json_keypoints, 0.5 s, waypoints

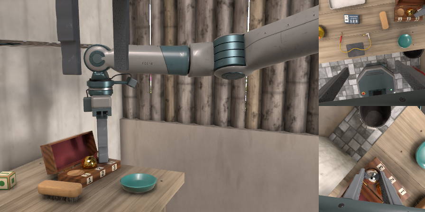R 767 -311 38, 0 0 -100, -55 83 0, 39. L 584 -21 290, 0 0 -100, 0 -100 0, 128. Camera 313 408 303, 37 -92 -16, -93 -37 -1
{"right": {"points": [767.4, -310.8, 158.1, 783.5, -335.2, 38.0, 751.1, -286.0, 38.1]}, "left": {"points": [584.2, -21.0, 409.6, 584.1, -94.8, 289.5, 583.9, 53.2, 289.7]}}

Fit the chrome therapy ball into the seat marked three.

{"right": {"points": [767.2, -311.1, 156.7, 787.2, -341.8, 36.6, 747.1, -279.8, 36.8]}, "left": {"points": [583.7, -20.8, 409.8, 583.7, -94.7, 289.7, 583.6, 53.3, 289.8]}}
